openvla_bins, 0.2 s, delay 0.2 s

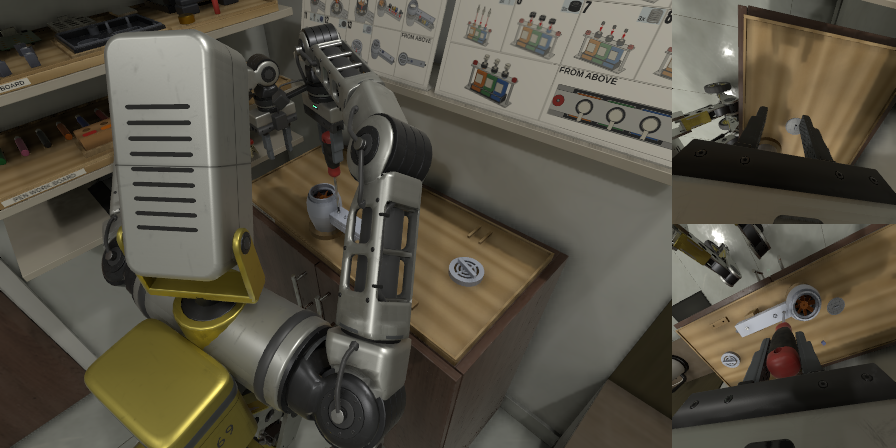R -8 -147 794, 9 74 67, -52 -54 67, 33. L -147 -194 1018, 9 74 67, 78 -47 42, 45. Base. Camera 683, -9 -74 -67

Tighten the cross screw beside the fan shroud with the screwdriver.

128 128 128 120 63 71 42 128 128 128 128 128 128 105 128 128 128
